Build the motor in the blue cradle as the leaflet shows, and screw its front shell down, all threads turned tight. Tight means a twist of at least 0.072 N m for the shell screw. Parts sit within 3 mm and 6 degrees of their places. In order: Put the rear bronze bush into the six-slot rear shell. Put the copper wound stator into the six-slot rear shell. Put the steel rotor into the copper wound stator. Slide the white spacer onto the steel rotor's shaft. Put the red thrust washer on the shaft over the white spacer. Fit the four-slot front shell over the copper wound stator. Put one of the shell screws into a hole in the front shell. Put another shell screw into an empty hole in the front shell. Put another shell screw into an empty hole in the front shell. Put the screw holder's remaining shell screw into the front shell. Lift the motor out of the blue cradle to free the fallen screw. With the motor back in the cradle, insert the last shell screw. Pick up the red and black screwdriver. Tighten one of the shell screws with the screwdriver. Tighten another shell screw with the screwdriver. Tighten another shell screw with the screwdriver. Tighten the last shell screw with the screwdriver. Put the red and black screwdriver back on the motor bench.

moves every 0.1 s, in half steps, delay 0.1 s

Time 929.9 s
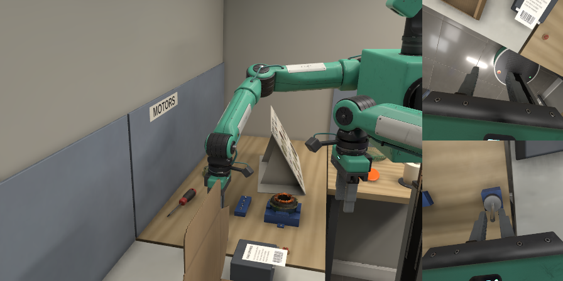C519 R508658525500600500471500404022e547567603 L577613454500600500501500600050e638562384

hold
R501498502
R501498502500500500478
hold
hold
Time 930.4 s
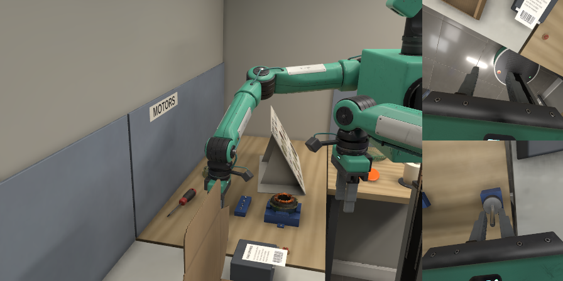C519 R508660526500600500471500404008e547569602 L578613454500600500501500600050e638562384

hold
hold
hold
R503478501
R503458501e499474503
R503438503e497460505 Le498498501
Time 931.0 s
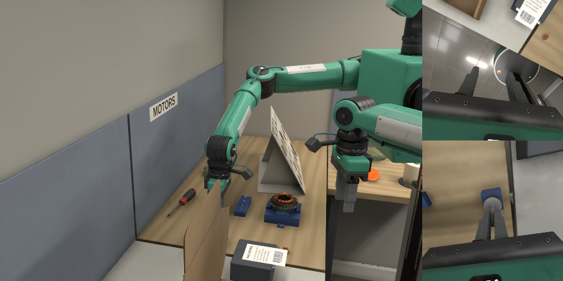C519 R508656525500600500471500404008e547566603 L577613454500600500501500600050e638562384

R511430507
R536442527
R565464547
R582474560
R591480563
